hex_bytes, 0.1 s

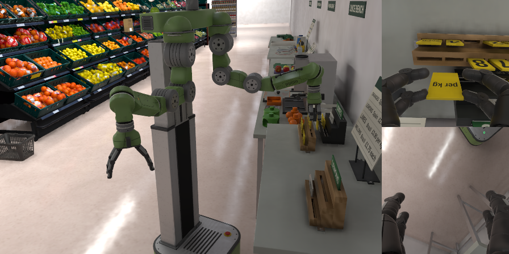R -238 536 1070, 0 100 0, 95 0 31, 126, tips 18 -74 147, 18 74 147, -18 74 147, -18 -74 147. L 618 591 1671, 8 100 -2, 24 0 97, 46, tips 18 31 131, 18 -31 131, -18 -34 130, -18 34 130. Base. Camera 1601, -2 34 94, 100 4 0

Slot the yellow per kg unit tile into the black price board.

8008008008008008000008008008008008008008008008008008008007738C680C7FF7E9802A0D80080080080080080080080E803800800800800800800
